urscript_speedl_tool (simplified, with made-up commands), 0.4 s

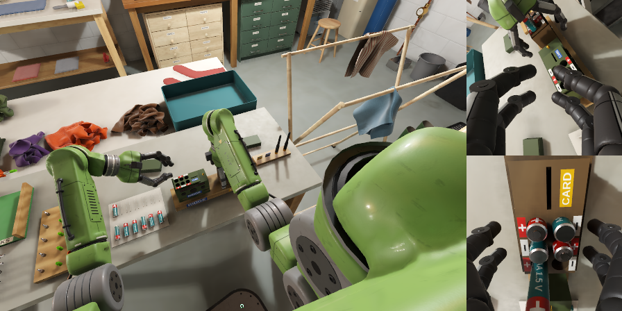R -41 687 462, 0 100 0, 39 0 -92, 100, tips 18 -58 147, 18 58 147, -18 58 146, -18 -58 146. L -217 583 401, 72 61 33, -4 52 -85, 18, tips 18 17 146, 18 -17 146, -18 -18 147, -18 18 146. Base. Camera 1620, 0 79 62, 100 0 0

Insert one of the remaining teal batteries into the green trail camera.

right: speedl(in_tool([0.000, 0.000, 0.000, 0.00, 0.00, 0.00]), a=5)
right: rq_move(52)
right: set_thumb([0.000, 0.000, 0.000])
right: set_index([0.000, 0.000, 0.000])
right: set_middle([0.000, 0.000, 0.000])
right: set_ring([0.000, 0.000, 0.000])
left: speedl(in_tool([-0.077, 0.084, -0.048, -0.80, -0.35, 0.75]), a=5)
left: rq_move(218)
left: set_thumb([0.000, 0.000, 0.000])
left: set_index([0.000, 0.000, 0.000])
left: set_middle([0.000, 0.000, 0.000])
left: set_ring([0.000, 0.000, 0.000])
set_base([0.000, 0.000, 0.000])
